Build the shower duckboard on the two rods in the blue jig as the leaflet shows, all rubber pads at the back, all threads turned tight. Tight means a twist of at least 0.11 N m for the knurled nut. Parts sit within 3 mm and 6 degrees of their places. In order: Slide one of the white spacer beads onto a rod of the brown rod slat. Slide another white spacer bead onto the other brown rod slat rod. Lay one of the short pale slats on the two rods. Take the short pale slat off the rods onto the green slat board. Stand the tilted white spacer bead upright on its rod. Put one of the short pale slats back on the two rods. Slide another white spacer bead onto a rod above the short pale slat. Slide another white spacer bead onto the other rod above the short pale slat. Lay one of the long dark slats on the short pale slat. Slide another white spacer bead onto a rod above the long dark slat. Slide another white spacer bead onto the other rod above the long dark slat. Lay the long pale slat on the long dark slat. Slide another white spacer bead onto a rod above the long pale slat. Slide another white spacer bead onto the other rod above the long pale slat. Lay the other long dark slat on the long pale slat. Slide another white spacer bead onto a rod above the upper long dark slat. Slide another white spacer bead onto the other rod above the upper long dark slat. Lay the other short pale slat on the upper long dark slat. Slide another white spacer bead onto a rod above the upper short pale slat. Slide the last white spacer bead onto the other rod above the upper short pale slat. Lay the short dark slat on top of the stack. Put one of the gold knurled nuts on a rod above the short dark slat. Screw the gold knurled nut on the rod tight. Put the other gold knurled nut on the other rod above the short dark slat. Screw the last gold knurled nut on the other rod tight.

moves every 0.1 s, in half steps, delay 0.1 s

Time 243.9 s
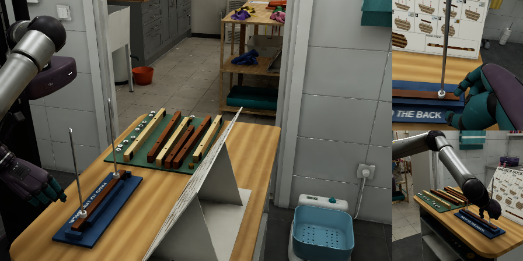C526 R415645455529589537583496444023t515521625i515575627m506543580r490541566l479539559e400562523

Rt500471500i504530499m498539547
Rt501472497i507525497m498557539
Rt501482497i506516497m502548519
Ri505507498m502529502
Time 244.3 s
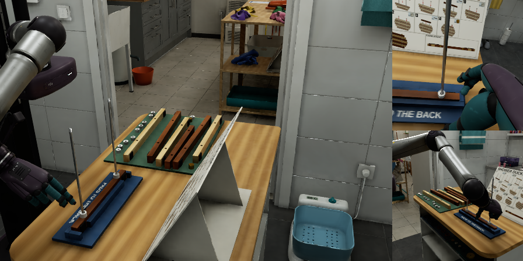C526 R415645455529589537583496444096t515490624i522605624m505599627r490541566l479539559e400562523

Rt500496499m502512499
hold
R499490503
R499478503
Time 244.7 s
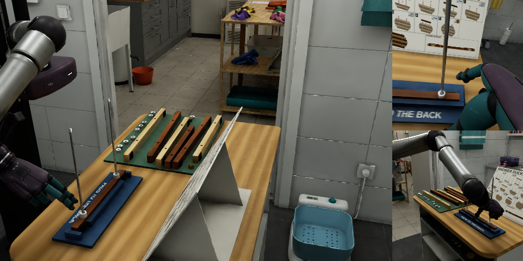C526 R415644455529589537583496444096t515488623i524602625m506607625r490541566l479539560e400561523

R499452503
R499424503
R499398503e504446522
R499380503e503442525
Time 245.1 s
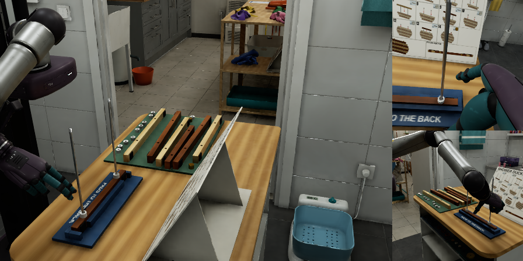C526 R415630455529589536583496444096t515488623i524602626m506607625r490541566l479539560e401554526

R499372503e499440526
R499368503e492440524
R499368503e488442524
R499368503e485446523
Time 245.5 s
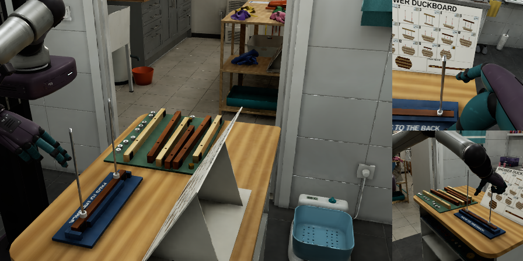C526 R415606455529589536583496444096t515488623i524602626m506607625r490541566l479539560e400543531

R499372503e484450519
R499378503e483458517
R497400503
R499428503
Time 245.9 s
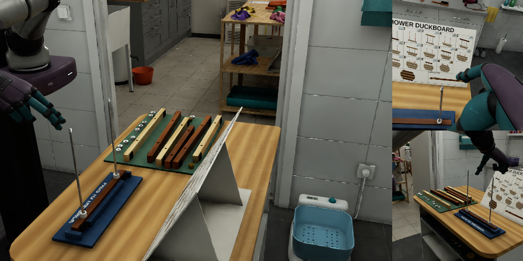C526 R415587455528589536583496444096t515488623i524602626m506607625r490541566l479539560e397535534

R499456503
hold
R499492503
hold
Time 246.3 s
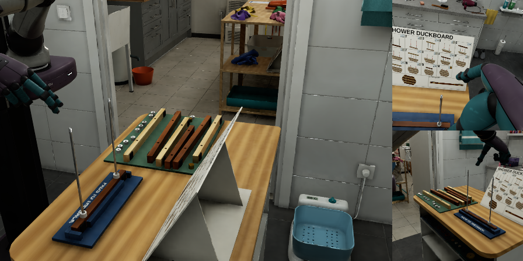C526 R415582455528589537583496444096t515488623i524602626m506607625r490541566l479539560e396533535

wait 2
R497500503
R494504502502500499500
R492512501504502500500e487494494
R487516500506504500500e476488494
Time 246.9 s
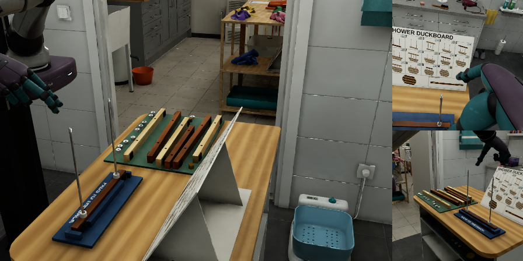C526 R414583455529588538583497444096t515488623i524602626m506607625r490541566l479539560e395533534

R485520501508504499500e466482494
R485522501508504499500e459482492
R488520502508504499500e450478493
R493518503506502500500e447476494
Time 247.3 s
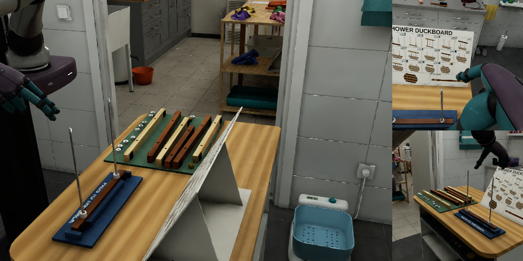C526 R412587455530586542581500442096t515488623i524602626m506607625r490541566l479539560e388530533

R495512504504502500500e443474496
R500504504e442474498
R502496506500498500500e441474501
R505486507496498500500e441474503
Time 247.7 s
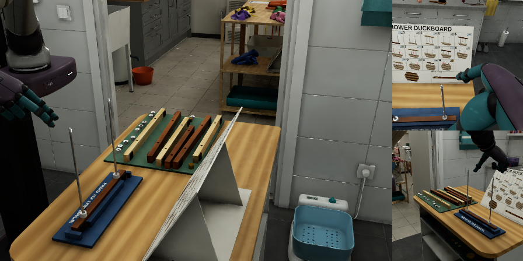C526 R412589455530585544581502441096t515488623i524602626m506607625r490541566l479539559e377525532

R508480504494496500500e446478505
R510476503492496501500e452480507
R510472503490498502500e458482507
R507472502489498500500e463482510
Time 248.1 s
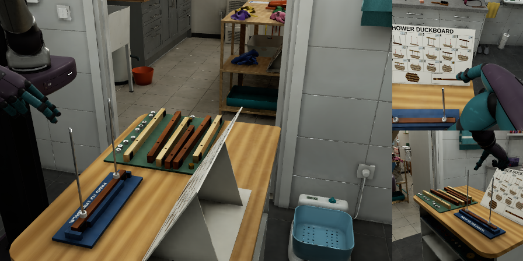C526 R414586455529586541582500443096t515488623i524602626m506607625r490541566l479539560e368521533

R505476502491498499500e471488509
R505480502494498500500e481492505
Re488496502
hold
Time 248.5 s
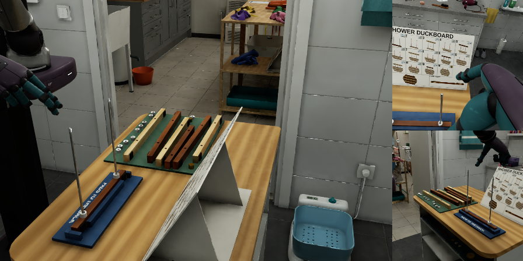C526 R415582455528588537583497444096t515488623i524602626m506607625r490541566l479539560e364519534

R499496503
hold
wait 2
R509502512497500499500t500508501i500494500m500491500
R518508521496498501500t500511501i500490500m500488500
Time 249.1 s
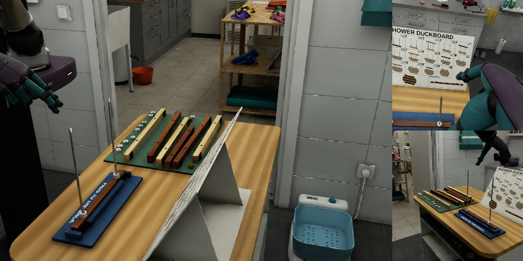C526 R415582455528589537583497444096t515489623i524602626m506605625r490541566l479539560e364519534

R541520540494496502500t500514501m500488500
R559530555495496504500t500513500i500491499m500488500
R577538569493494505500t500513500i500490500m500488500
R584542577492494507500t500513500i500489500m500488500
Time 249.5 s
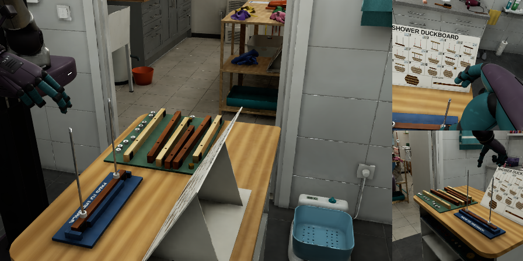C526 R423586462526590535584497446070t515504624i524589625m506591625r490541566l479539560e367515539

R588544581492494507500t500513500i500488500m500488500
R588546582491494505500t500511500i500488500m500488500
R588546582491492505500t500509500i500488500m500488500
R588546582489492506500t500509500i500493500m500489500
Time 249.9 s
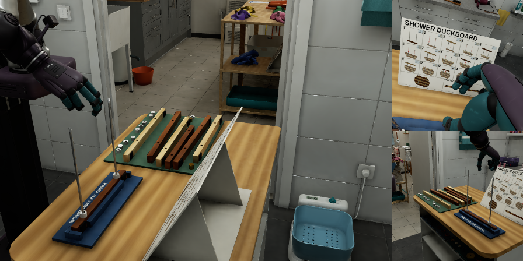C526 R439595476521592531586497449041t515519624i524574626m506575625r490541566l479539560e373511546

R588544581489494506500t500504500i500494500m500495500
R588544582491494505500t500503500m500496500
R586546583491494505500t500500499i500498500
R586546583491494505500t500505499i500497499m500496499r500500499l500500499
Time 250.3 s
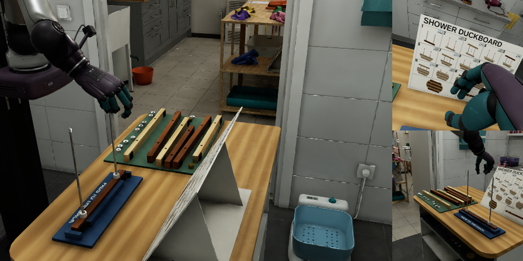C526 R455604491516595527588498453027t515525624i524567626m506567625r490541566l479539560e380511550

R583548586491494505500t500502500m500499500l500501500
R578548590491494505500t500507499i500496499m500497499r500500498l500500499
R573550592489492506500t500500501i500501500m500502500r500500501l500500501
R570550596489492504500
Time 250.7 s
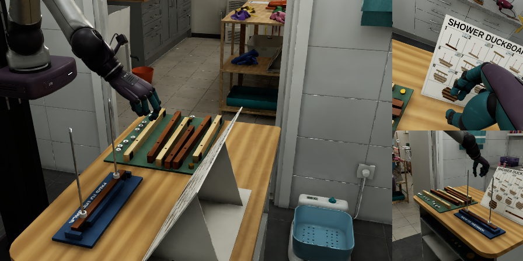C526 R472614508511597522591499458019t515530624i524564625m506564625r490541565l479539559e388512553

R567550599491494503500
R561552601491494503500
R557552602491494505500
R555552603491494505500
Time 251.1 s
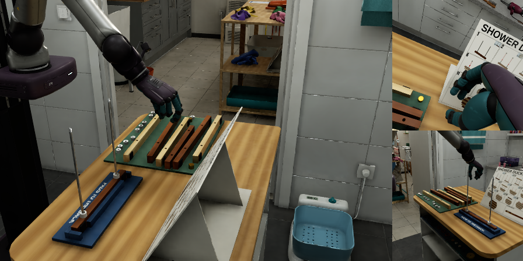C526 R482623524508598517592499461024t515528625i524566625m506567625r490541566l478539560e397514558

R555552603491494503500
R554554604489494504500
R554552604489494504500
R554552604491494503500
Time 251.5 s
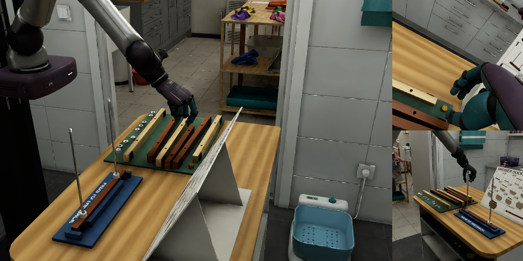C526 R494634545504599511594500465024t515528625i524566625m506567625r490541566l478539560e409518567

R554552604491494503500
R554554604491494503500
R555552603491492503500
R552554600491494503500
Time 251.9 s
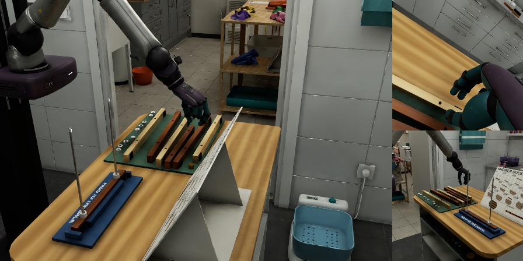C526 R503643561501600506595501469024t515528625i524566625m506567625r490541566l478539560e422525584

R545558588491494503500
R535560572493496503500
R522552543
R510538520
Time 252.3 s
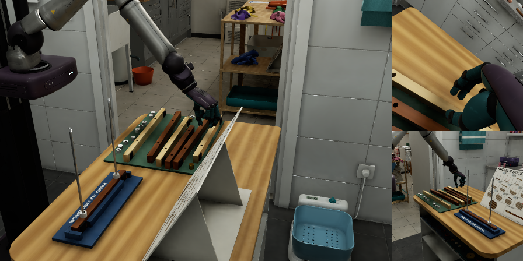C526 R511654577499600501596502472024t515528625i524566625m506567625r490541566l478539560e430535600

R501522504
R498510501
hold
hold
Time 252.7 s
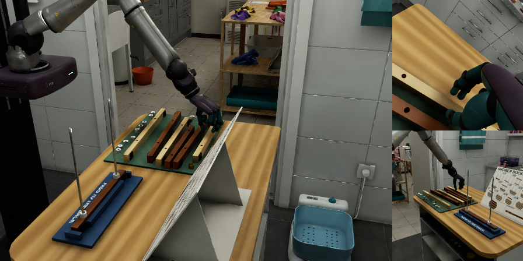C526 R512658578499600500596501472024t515528625i524566625m506567625r490541566l478539560e432538600

hold
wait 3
R497498497
R496498495
hold
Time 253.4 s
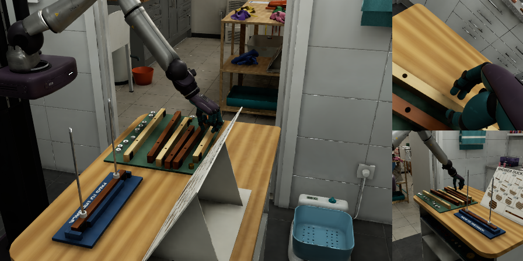C526 R512658578499600500596501472024t515528625i524566625m506567625r490541566l478539560e431538599

hold
hold
R500504496
R502512493498500501500
R502522493
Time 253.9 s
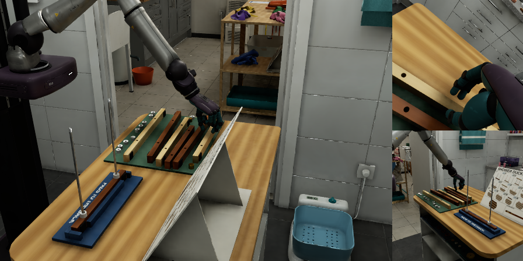C526 R512659577498600500596502472024t515528625i524566625m506567625r490541566l478539560e432538599

R500528496
R499526498
R497522499
R497512499
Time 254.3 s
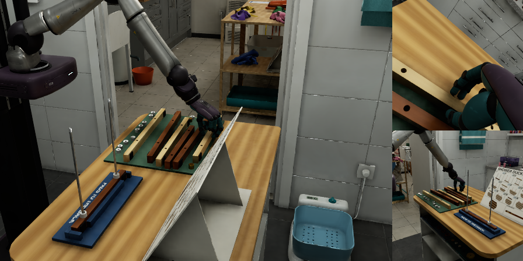C526 R512664577498600500596502472024t515528625i524566625m506567625r490541566l478539560e434542598

hold
hold
Rt500506499i500496500m500496500
Ri500491500
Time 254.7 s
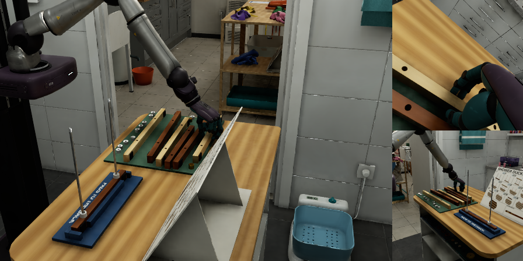C526 R512665577498600500596502472022t515528625i524565625m506566625r490541566l478539560e434542597

Rt500505500i500496501m500496501
Rt500499500i500496500m500495500
Ri500502500m500495500
Rt500504499i500497499m500499499
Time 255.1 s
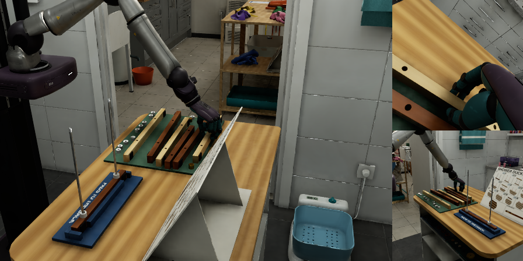C526 R512665577498600500596501472016t515530625i524561626m506561626r490541566l478539560e434542597

Rt501512497i499494498m500498498r500500498l500500498
Rt501519495i498491498m500495497r500500497l501500497
Rt502518494i498491497m500493497
Rr500500497l501501497
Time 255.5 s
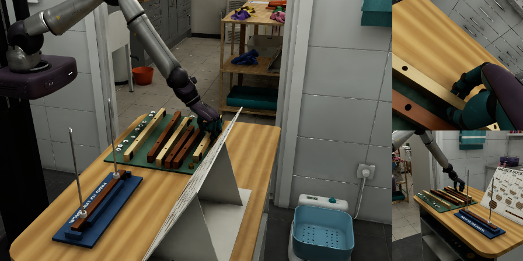C526 R512665577498600500596502472013t515533624i523561626m506561625r490541564l479539557e434542597

Ri499490497r500500497
Rl501500498
Rr500500497l500500498
hold
R497496499t501516495r500500497l500500498
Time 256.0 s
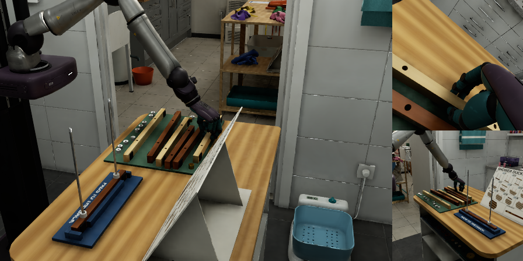C526 R512665577498600500596502472013t515533624i524560626m507561625r490540560l479540554e434542597

R497486499
R497468499r500501498l500501498
R497442499
R493418494e474456533
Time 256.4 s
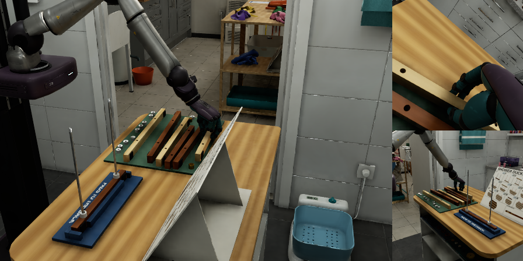C526 R512660577498600500596502472013t515533624i524560626m507561625r490541558l479541552e432539599

R481406477t502516495m499493497r499501499l500501499e464442518
R468404459e455432493
R449410438e449428461
R437418423r500501499e443428444
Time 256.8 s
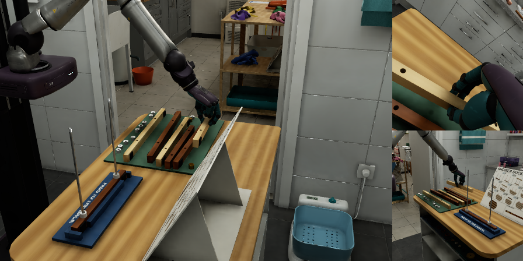C526 R509645572499600499596501472013t515533624i524560626m506561625r490542557l478542551e424527598

R431422417e438432438
R429424413e436438443
R429424413e434444450
R430424415e433450459
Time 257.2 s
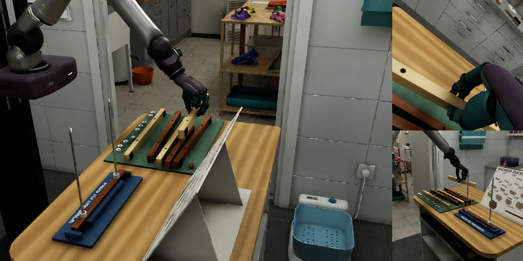C526 R495630555499600499596501472013t515533624i524560626m506561625r490543556l478542551e412515587

R429424413e434456465
R429426413e436462471
R427430412e438466472
R426434410t503516495i498490496e442472475
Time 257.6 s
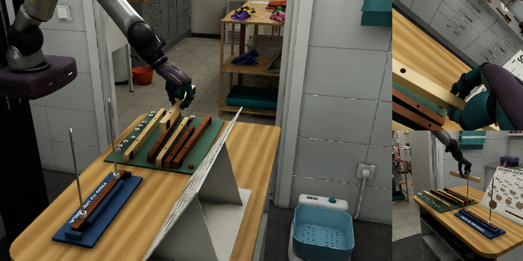C526 R484618541499600499596501472013t515533624i524560626m506561625r490543556l478542551e400507581

R425438408e446476475
R425440406e453482477
R424444405e457486476
R421448403e463490475
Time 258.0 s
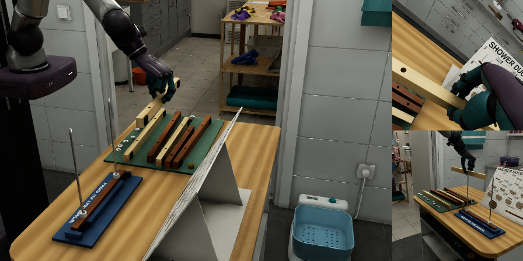C526 R469606522498600500596501472013t515532624i524560625m506561625r490543556l478542551e390503577

R419452404e469494473
R419454404e473496474
R421454403e478500470
R421454403e482504468
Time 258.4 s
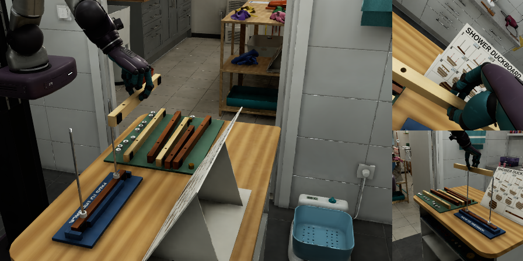C526 R457598507498600500596502472013t515532624i524560625m506561625r490543556l478542551e385502572

R421454403
R420456406
R427464412500498500500
R435478424
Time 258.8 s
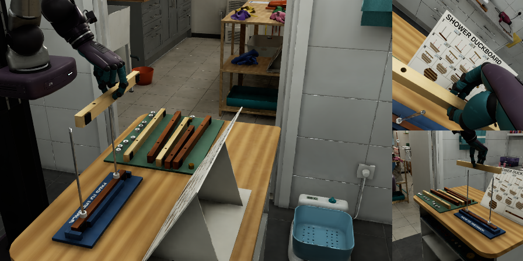C526 R443590489498600499596501472013t515532624i524560625m506561625r490543556l478542551e382503566

R455496448
R475512473
R490512491
R496508500
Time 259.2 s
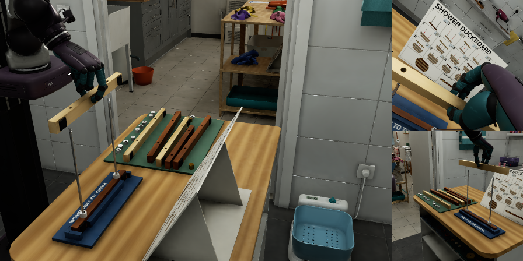C526 R436590480498600500596502473013t515532624i524560625m506561625r490543556l478542551e381505561

hold
hold
hold
hold
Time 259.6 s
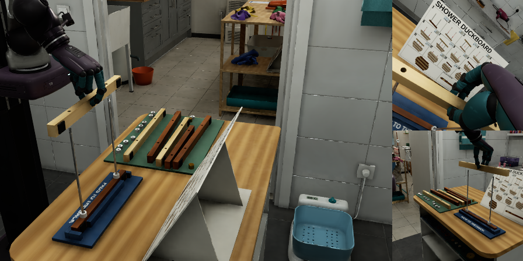C526 R436591480498600500596502473013t515532624i524560625m506561625r490543556l478542551e381505561

hold
hold
R500498504
Rt504516495i498489496m500494498
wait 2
R496502501501504497500
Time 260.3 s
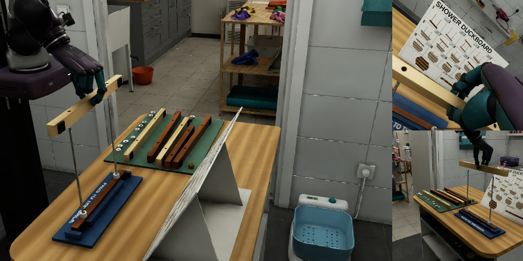C526 R436591480498600500596502473013t516532624i524560625m507561625r490543556l478542551e381505561

R494506502500508496500
R494508502
R497508503501504497500
R498508501
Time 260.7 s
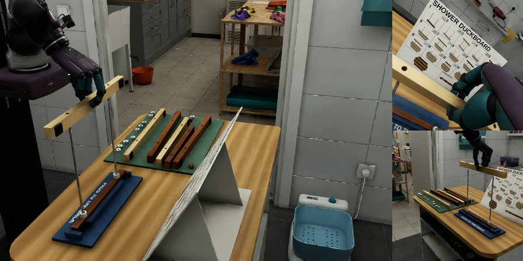C526 R435593480500600500595500469013t516532624i524560625m507561625r490543556l478542551e381505561

R498510501
R498512501
R497514503
R499514503
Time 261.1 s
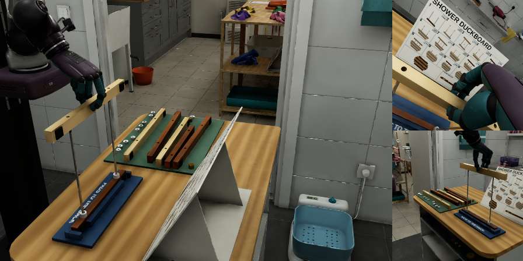C526 R435595480500600500595500469013t516532624i524560625m507561625r490543556l478542551e381505560

R499512503
R499508503
hold
hold
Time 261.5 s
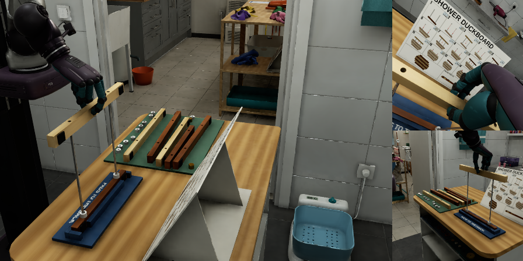C526 R435597480500600501595500469013t515532624i524560625m507561625r490543556l478542551e381506559

hold
R498508501
R498524501
R498550501
R499570503499500498500
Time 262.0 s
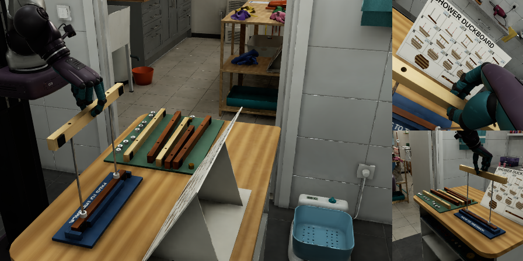C526 R435600480500600501595500469013t515532624i524560625m507561625r490543556l478542551e382507557

R496584501
R496590501e513528461
R499590503
R499590503
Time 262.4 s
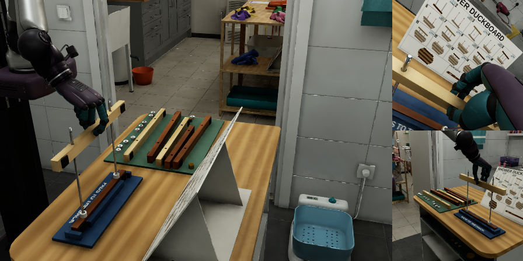C526 R435618480501600500595499469013t515532624i524560625m507561625r490543556l478542551e384512550

R497590503
R497590503
R499590503
R499590503
